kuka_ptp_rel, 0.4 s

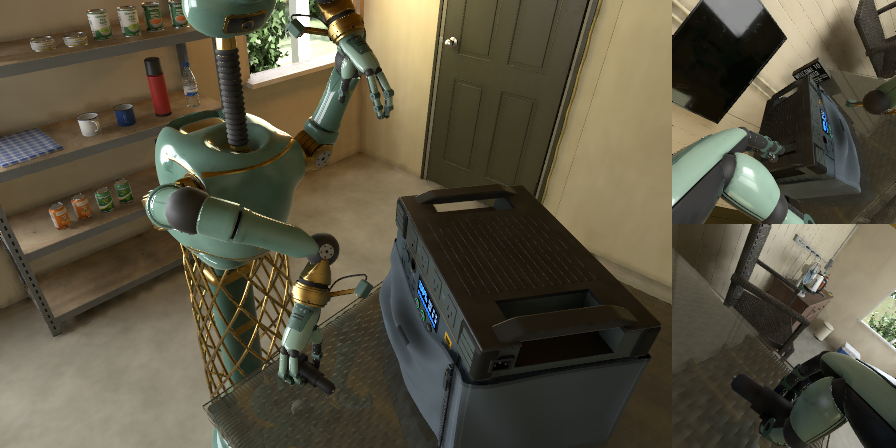R joints 122 16 50 86 93 87 -36, 472 -176 64, 18 3 -98, 15 -99 0, 25, tips 13 20 104, 17 58 105, 3 58 105. L joints 162 20 86 63 116 111 -133, 311 104 398, 0 0 -100, -100 0 0, 81, tips 13 10 103, 18 -89 104, 3 -89 105. Torso joints 769. Camera 865 -485 699, -60 57 -57, 69 72 0

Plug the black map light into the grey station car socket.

R: PTP_REL {A1 9.80, A2 3.42, A3 5.28, A4 11.31, A5 -0.32, A6 -1.34, A7 -7.75}
R: GRIP(10.6)
L: PTP_REL {A1 -0.18, A2 -0.07, A3 -0.08, A4 -0.16, A5 -0.10, A6 -0.10, A7 -0.15}
